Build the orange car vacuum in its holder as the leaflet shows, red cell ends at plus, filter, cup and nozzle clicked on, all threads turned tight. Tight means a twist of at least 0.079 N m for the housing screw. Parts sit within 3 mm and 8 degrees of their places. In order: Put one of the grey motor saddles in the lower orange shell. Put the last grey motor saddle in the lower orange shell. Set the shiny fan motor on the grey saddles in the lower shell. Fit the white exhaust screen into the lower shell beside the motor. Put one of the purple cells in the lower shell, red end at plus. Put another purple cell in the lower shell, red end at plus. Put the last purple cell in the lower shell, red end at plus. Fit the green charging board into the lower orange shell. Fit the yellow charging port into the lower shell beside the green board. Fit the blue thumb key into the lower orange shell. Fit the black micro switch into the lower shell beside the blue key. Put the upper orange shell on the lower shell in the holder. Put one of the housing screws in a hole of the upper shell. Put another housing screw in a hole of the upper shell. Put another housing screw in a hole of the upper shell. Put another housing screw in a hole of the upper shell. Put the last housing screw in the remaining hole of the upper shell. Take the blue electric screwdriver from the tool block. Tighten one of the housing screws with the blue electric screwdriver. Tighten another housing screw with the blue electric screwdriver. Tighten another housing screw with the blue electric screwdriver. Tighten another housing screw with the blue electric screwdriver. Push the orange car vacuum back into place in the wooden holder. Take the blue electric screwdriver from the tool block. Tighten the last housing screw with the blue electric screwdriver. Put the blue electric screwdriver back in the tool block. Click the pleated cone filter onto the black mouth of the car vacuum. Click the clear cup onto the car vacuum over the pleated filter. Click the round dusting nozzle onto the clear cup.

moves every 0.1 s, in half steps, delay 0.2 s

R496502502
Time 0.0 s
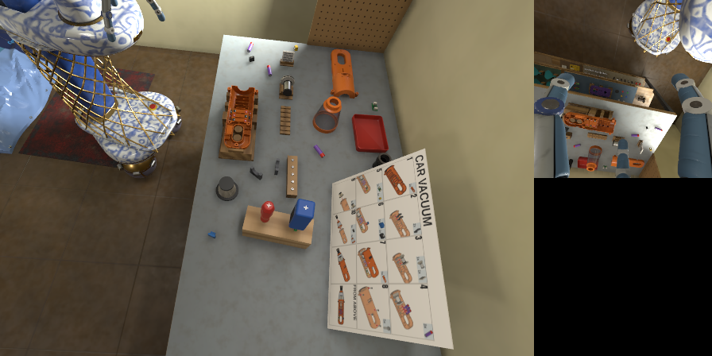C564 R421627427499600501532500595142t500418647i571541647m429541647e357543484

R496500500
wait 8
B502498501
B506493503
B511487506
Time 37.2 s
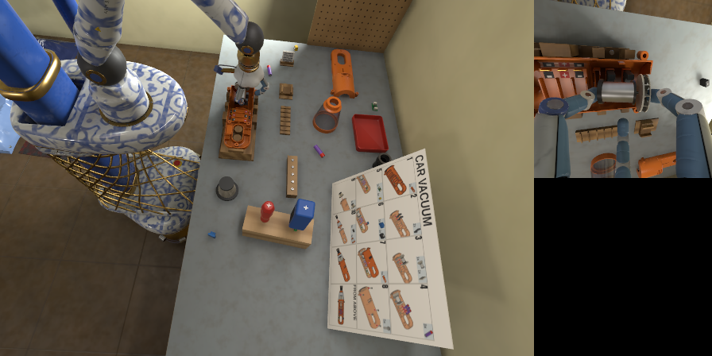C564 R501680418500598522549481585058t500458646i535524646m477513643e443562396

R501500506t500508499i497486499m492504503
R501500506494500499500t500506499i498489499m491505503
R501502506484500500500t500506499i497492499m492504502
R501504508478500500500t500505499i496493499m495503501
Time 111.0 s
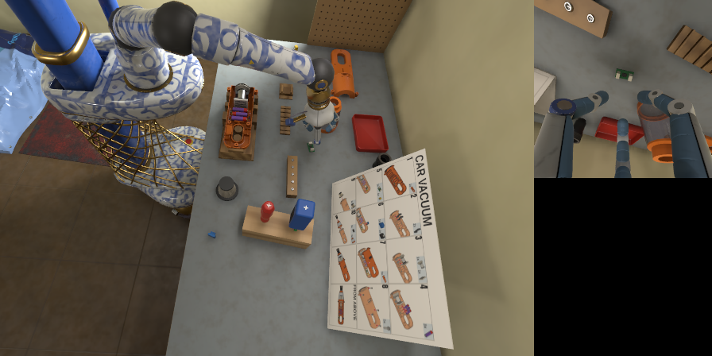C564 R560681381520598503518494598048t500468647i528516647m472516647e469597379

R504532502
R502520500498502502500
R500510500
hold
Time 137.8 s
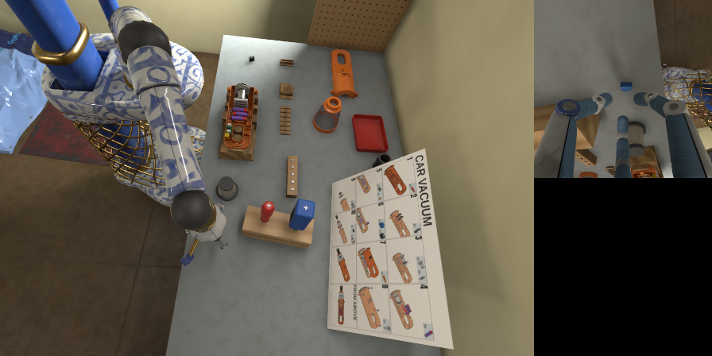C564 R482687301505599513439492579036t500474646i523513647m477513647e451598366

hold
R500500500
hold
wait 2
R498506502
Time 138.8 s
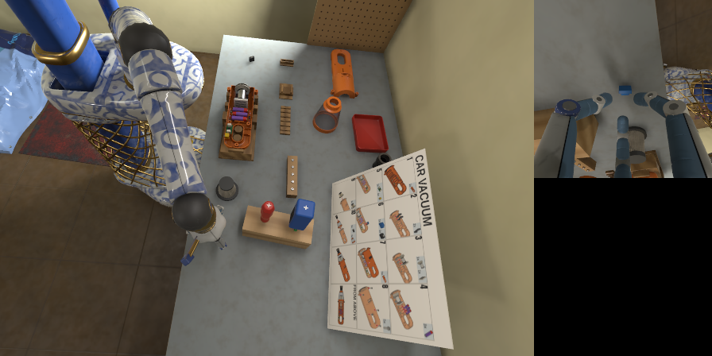C564 R481690302505599513439492579036t500474646i523513647m477513647e452599365

R498522504
R500516504
R502510502
hold
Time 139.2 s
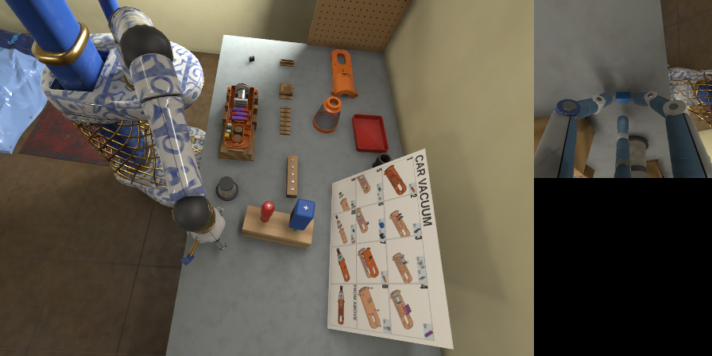C564 R481696303505599513440493580036t500474646i523513647m477513647e452599365

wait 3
Rt500502500i497498500m503499500
Rt500505500i496497500m505498500
Ri496497500
Rt500505500i495497500m504497500
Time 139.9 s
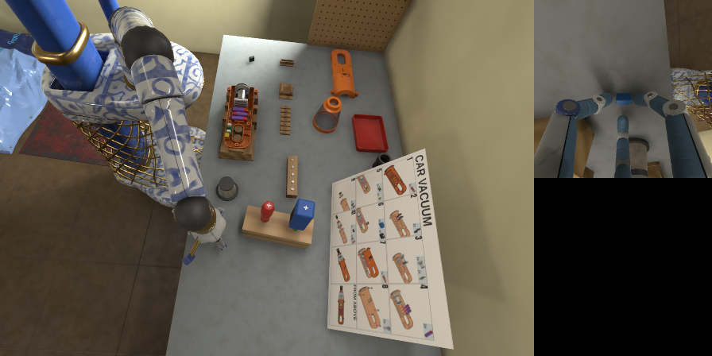C564 R481697303505599512440493580034t500475646i521512647m478512647e452600365

Rt500505500i495498500m504497500
Rt500503500i498499500m502499500
Rt500503498i495496497m505497497
Rt500507496i490492494m509495495
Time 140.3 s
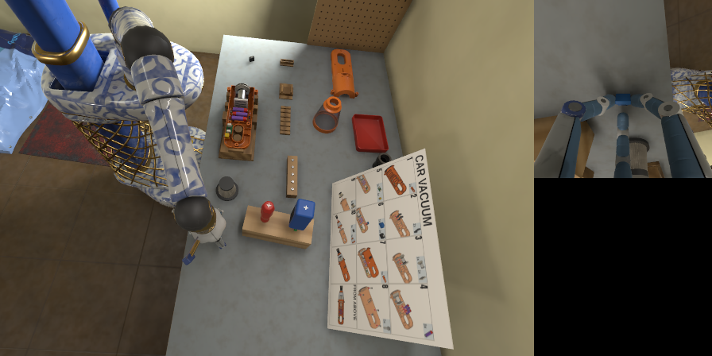C564 R481697303505599512440493580023t500480647i517511647m483509647e452600365

Rt500510495i487490492m512493493
R500496500i489491493m509495495
R500488500t500510496i490489494
R500476502500498500500i492488495m501499500
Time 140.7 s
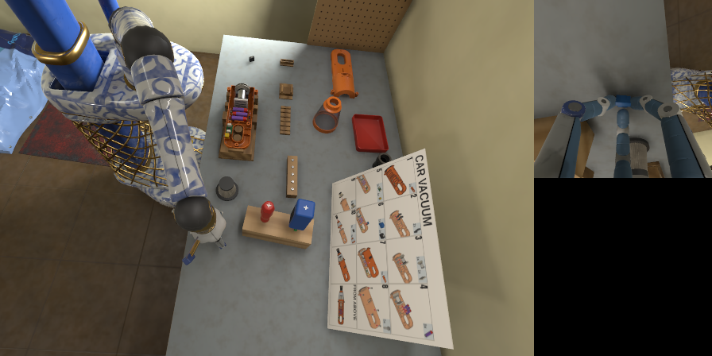C564 R481697303505599512440493580014t500481646i513511645m493504641e452600365

R500466504500492498500t500510496
R504456514500476496500
R507452523498460496500i493486494
R509452529498446496500
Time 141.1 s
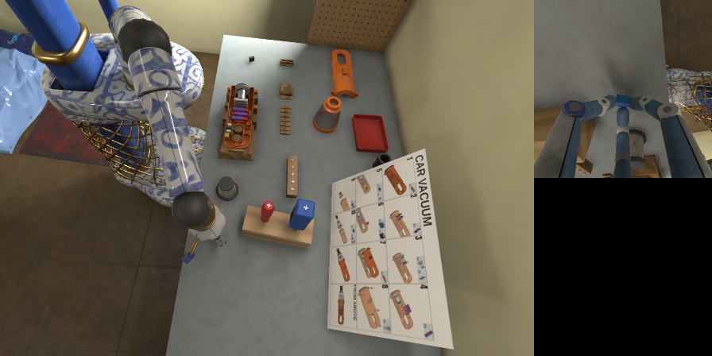C564 R481691304506599512436494576012t500481646i513511646m495503641e452597366

R512458533497438494500
R512460535497436494500e482460522
R512460537497436494500i493486494
R512464537497434494500
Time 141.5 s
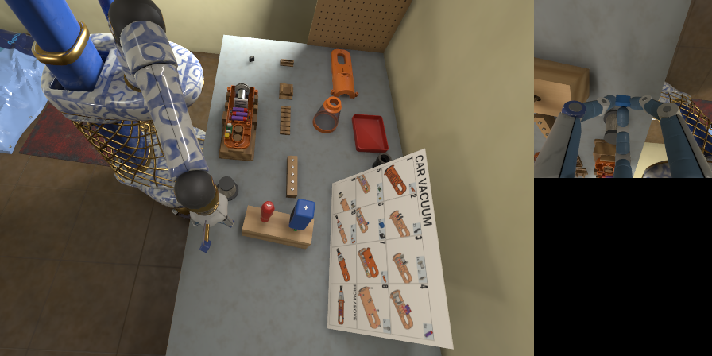C564 R484681310505599512410499544012t500481646i514511646m495503641e450589371

R512470537497436494500
R512476535497436494500
R512482535499434494500
R512488537499434494500
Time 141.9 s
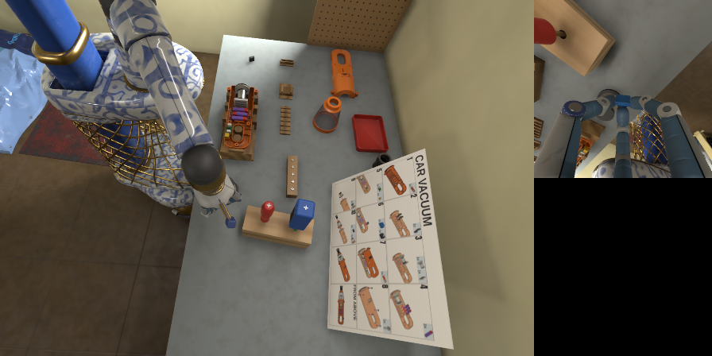C564 R486674318504599512400504496012t500481646i514510646m495503641e446581376

R512492537499434494500i494486494m501500499
R512496537499434494500e485488510
R512500535499434494500
R512500535499434494500
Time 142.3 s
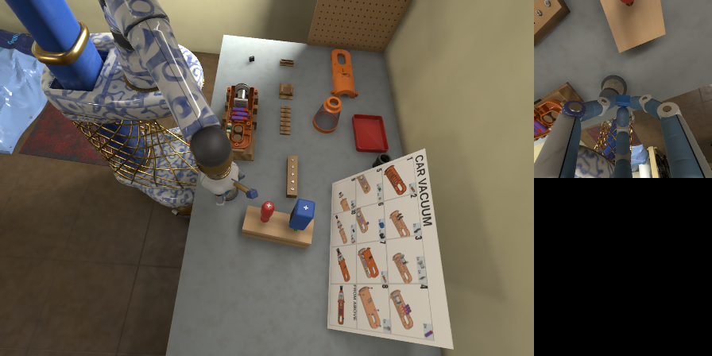C564 R489671326502599512415508448012t500481646i515510646m495503640e444577380

R514500535499436492500
R512500535499434492500
R512500537499434494500
R512500537499434494500
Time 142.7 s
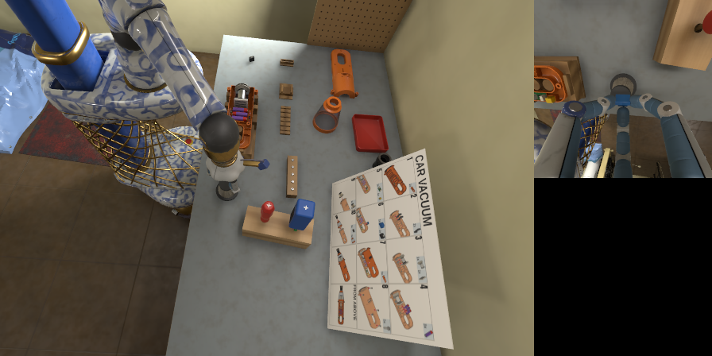C564 R491672334502599512452511413012t500481646i516509646m496503640e442574382

R512500537499434494500e488492503
R512500535499434494500e488494503
R512500535499436494500e492494505
R512500537499436494500e492494505
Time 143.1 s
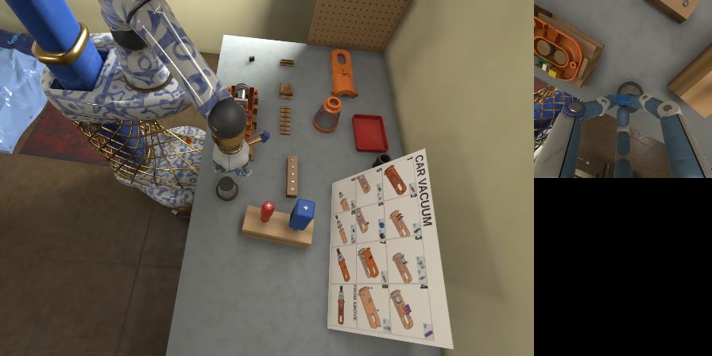C564 R494672342501599512501512401012t500481646i516509646m496503640e440572384

R512498537499434494500
R512500537501434494500
R512500535502434496500
R512500535502434496500
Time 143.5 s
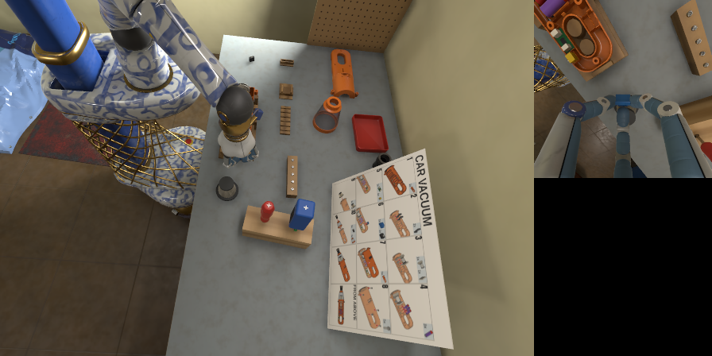C564 R497671350500599511549510413012t500481646i516509646m496503640e438570385

R512500537501434494500
R512500537501434494500e492500497
R512500535501434494500
R512500535501436494500
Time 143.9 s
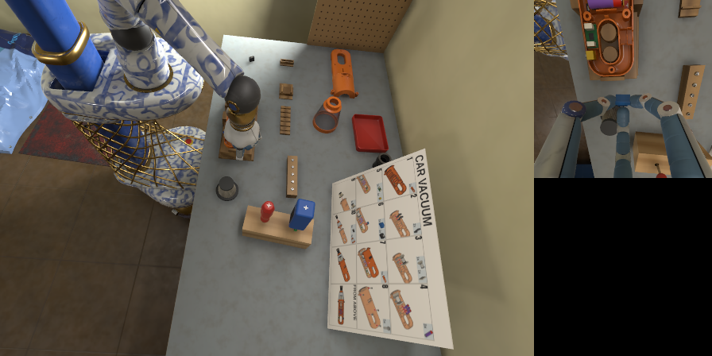C564 R499671358499599511585507448012t500481646i516509646m496503640e438570386

R514500537501434494500t499512495m500500501
R512500537501434494500
R512500537503434494500t499510495i491488494
R512500537503434494500e497506490
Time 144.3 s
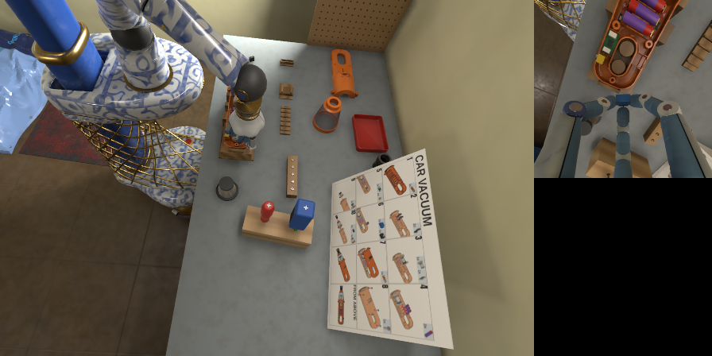C564 R502672366498599511600503496012t500482646i517508646m496503640e437570386

R512502535502434496500e499508488
R512500535501434494500e499506490
R512500537501434494500i489488493e501506490
R512504537503436494500e503510488
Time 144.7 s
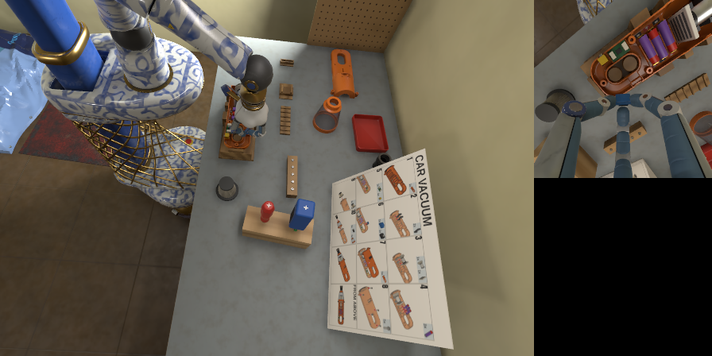C564 R504672374497599511589498545013t500481646i518509647m496503641e436571384

R512512533504440496500e506514485
R509522523502458496500e510516483
R505530511500480498500
R500524504
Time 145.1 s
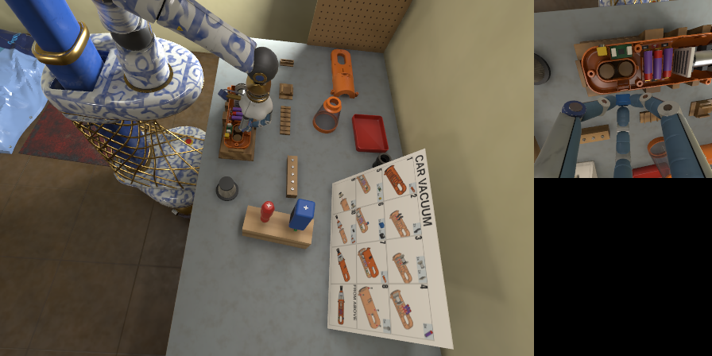C564 R507673381496599511560494580012t500482646i517509647m496503641e437573382

R500512500500498500500
hold
R500500500
hold
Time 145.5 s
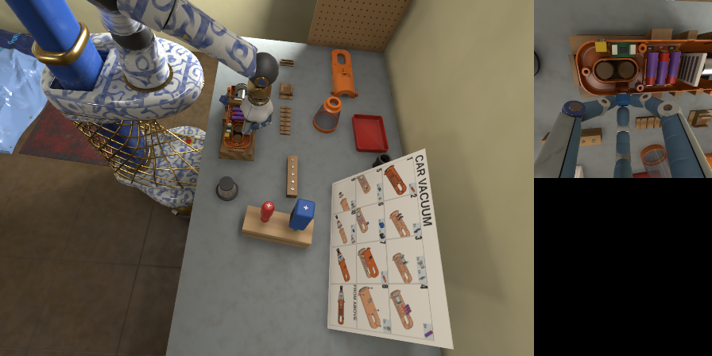C564 R507678382495599511555493583012t500482646i517509647m496503641e439575379

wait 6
R498504500500498500500t500509496i488488493
R496508502500498498500
R494510503498498498500
R494510501
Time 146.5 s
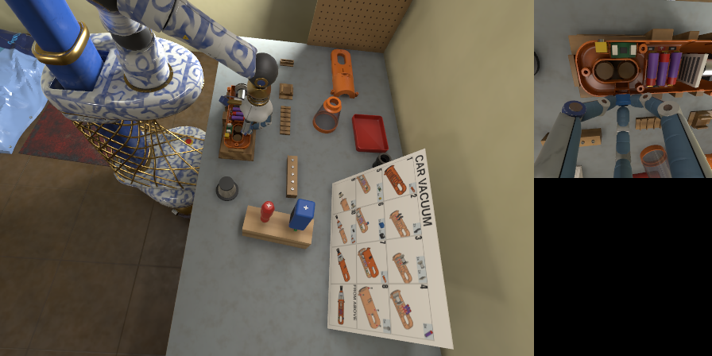C564 R507678382496599511554493584012t500482646i517509647m496503641e439575379

R498506500500498500500
hold
hold
hold
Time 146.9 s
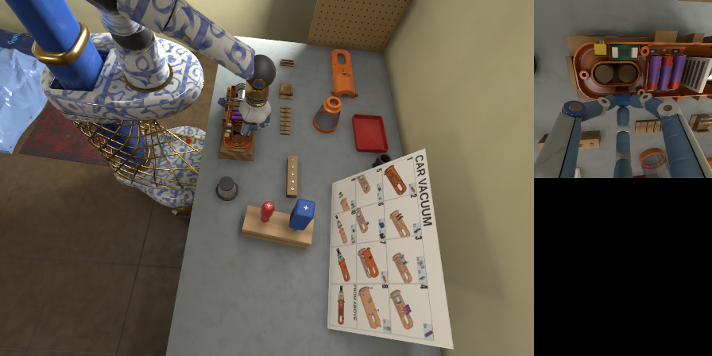C564 R506680382496599510553493584012t500482646i517510647m496503641e439575379

hold
R500502500
R502506502
R504506502
R504504500
R502504500498500500500
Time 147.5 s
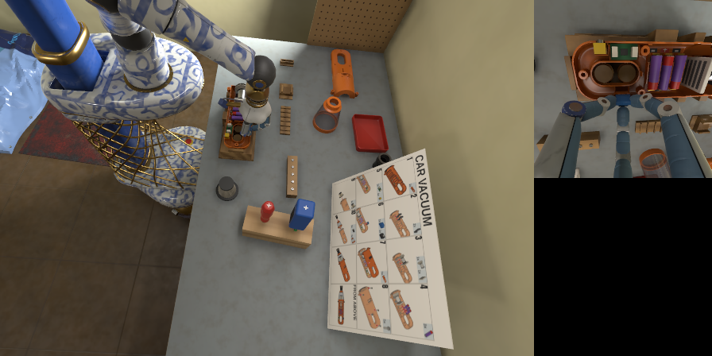C564 R506681382496599510553493584012t500482646i517510647m496503641e439575379

R502504500496502500500
R502502502492504499500
R500500502490506497500
R498500502491506493500
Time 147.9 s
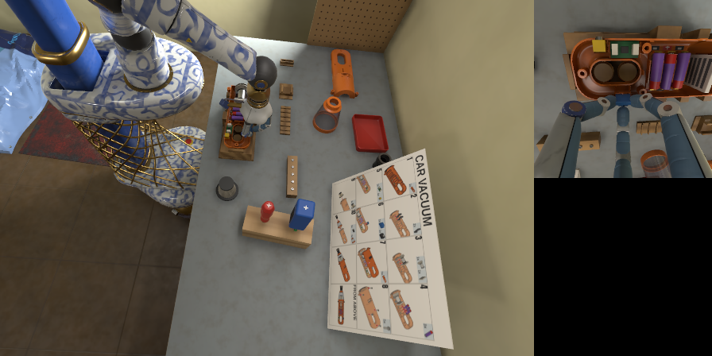C564 R507682382496600508554495584012t500482646i517510647m496503641e440576379

R496502500495502489500
R494502501498500484500
R494502501498500484500
R494502501498500486500
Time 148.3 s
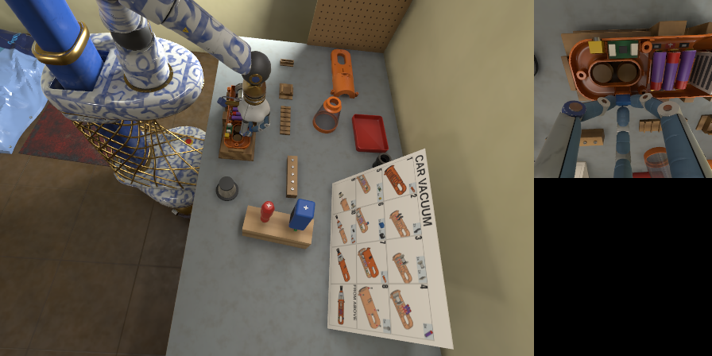C564 R507682382503600503556496583012t500482646i517509647m496503641e439572383

R496504500501500488500
hold
hold
hold
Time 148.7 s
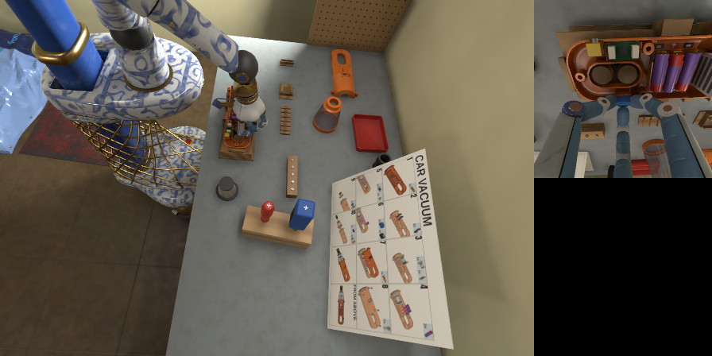C564 R506682383513599502556491583012t500482646i516510646m496503641e434570385

hold
hold
hold
R500504498
hold
hold
hold
Ri490486493
hold
R500504500
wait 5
R500502500
R500500500
R498500500
R498500498
hold
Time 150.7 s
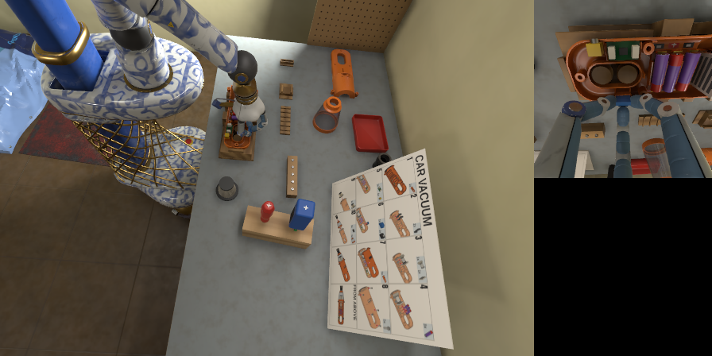C564 R506682383513599503556491582012t500482646i516510646m496503641e433570385

R500502500i490485492
hold
R498502502
R498502504
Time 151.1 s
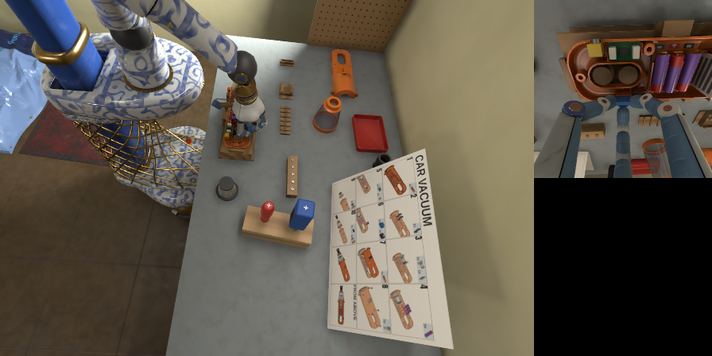C564 R506682382513599503556491582012t500482646i516510646m496503641e433570385

R500502504
R500502502
hold
R500504500
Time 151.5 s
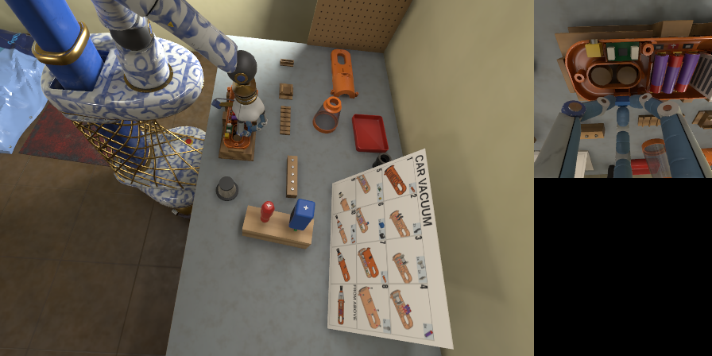C564 R506682383513599503556491583012t500481646i516509646m496502641e433569385

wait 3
Rt500510496i491487493
hold
hold
Rt500505498i495494497
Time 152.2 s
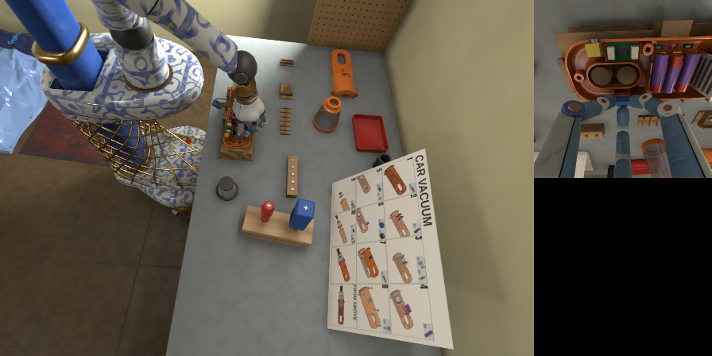C564 R506682383513599503556491583012t500480646i516509646m496502641e434570385

Rt500500499i499500500
R500502500t500499500i501500500m499501500
Rt500499500i502501500m498501500
Rt500499500m497502500
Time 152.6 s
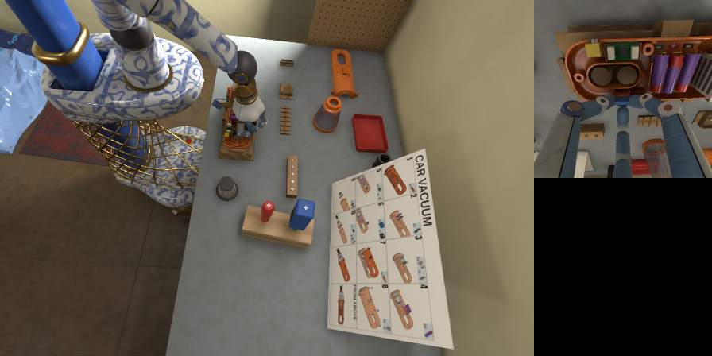C564 R506682383513599503556491583013t500479646i516509646m496502641e434570385

Rt500498500i503502501m497502501
Rt500498500i504502501
hold
R500500500i505502501m499500500
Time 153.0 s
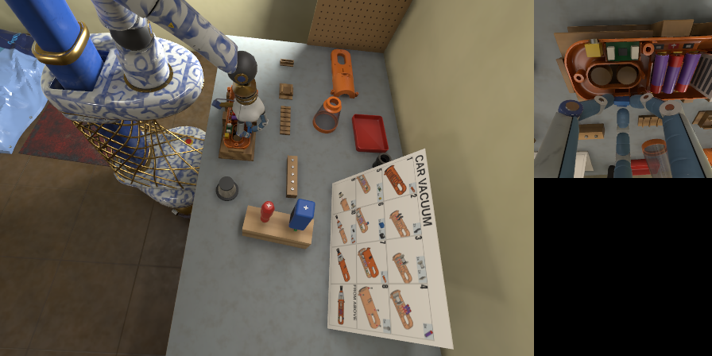C564 R506682383513599503556491583018t500477646i517510645m493504641e434570385

R500494500t500501500
R498484500
R498474500i501500501m494504502
R498470500i499500501m491506504
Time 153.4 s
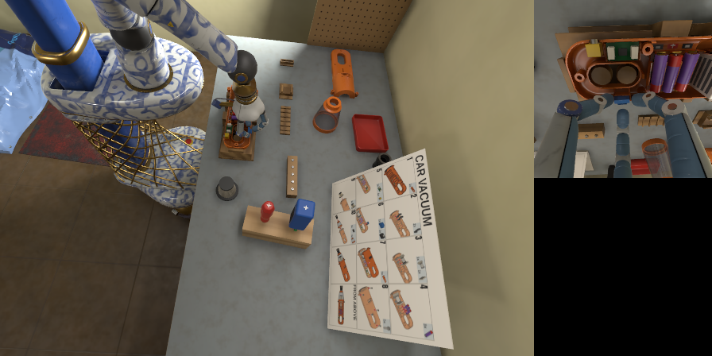C564 R506681383513599503556491582022t500476646i521511646m492504641e433569385

R498474498m490506504
R498482500t500499500m492504503
R500492500
Rm497502501
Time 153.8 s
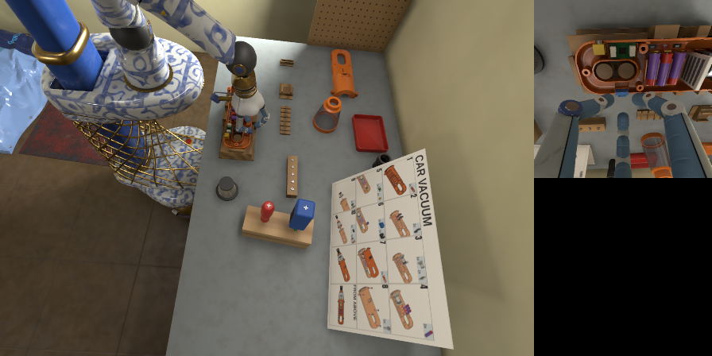C564 R505676383513599502556491583028t500477646i521512647m484510645e430567388

hold
Rm499501501
R499498512500504500500t500499500i501501500m499501501
R501496530500510500500
R503494560498520502500m499500500e512482539
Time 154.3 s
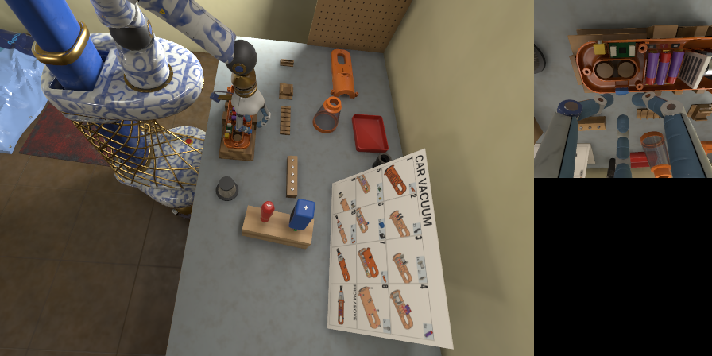C564 R505675383513599503556491582031t500476646i520511647m480512646e430567388

R502492592498530502500
R503488612500536502500
R501488619500538502500
R503490618500538502500
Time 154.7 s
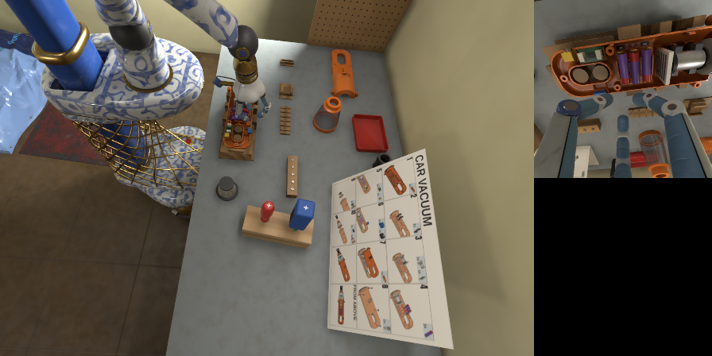C564 R505674395512599500567492573033t500475646i521512647m479512647e433563397

R503494618500538502500
R503498618500538502500
R503504620500538500500
R503510620500538500500
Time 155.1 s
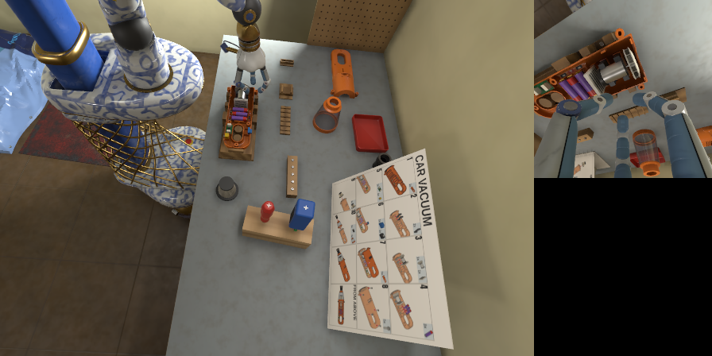C564 R506672421510599495586494551033t500475646i521512647m478512647e437558413

R503516618500538500500e557516522
R503520618500536498500e565520525
R503522616500536498500
R503528616500538498500
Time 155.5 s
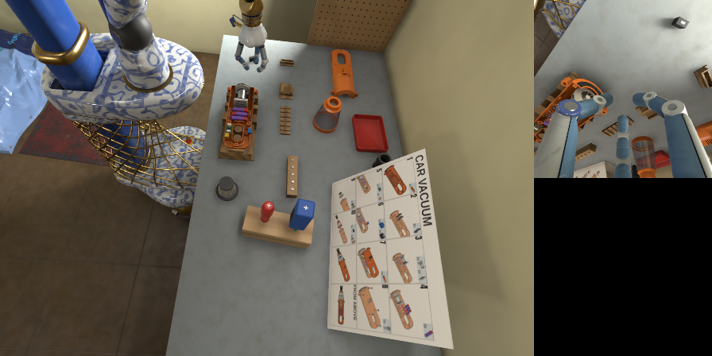C564 R506674447507599491597495525033t500475646i521512647m478512647e447560421

R504536610500538498500
R503542584500528498500
R501542544502514498500
R501532512502506498500
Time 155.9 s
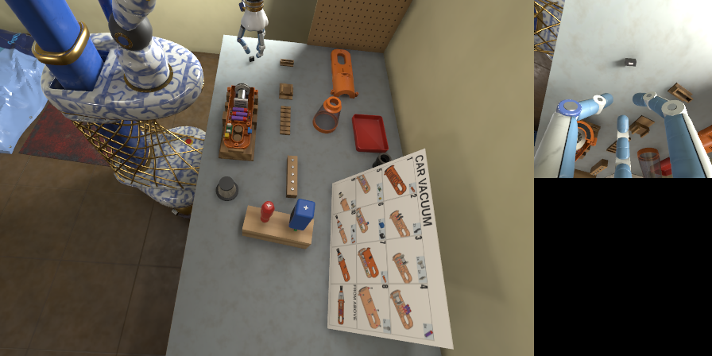C564 R506680472505599487600494497033t500475646i521512647m478512647e462566432

R502518502
R500508500
hold
hold
